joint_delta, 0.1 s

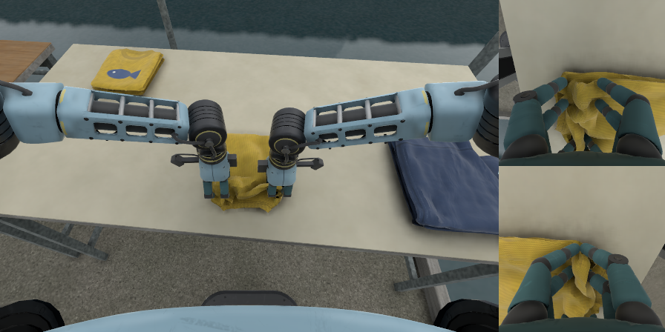R joints 92 27 -115 105 -96 66 78, 408 -72 23, 0 0 -100, -100 -3 0, 0, tips 19 -10 131, 19 5 132, -19 1 130, -19 -17 129. L joints 91 30 -111 107 -96 70 79, 411 76 40, 0 0 -100, 100 2 0, 41, tips 19 29 131, 19 -28 131, -19 -29 131, -19 28 131. Torso joints 688. Base. Head 0 57. Camera 124 0 574, 54 0 -84, 0 -100 0

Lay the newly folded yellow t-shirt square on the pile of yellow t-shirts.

R500500500499500500500500t500523487i500468477m500473480r500528486 L500505498504498499500501t500500500i500500500m500499500r500500500 B500500500
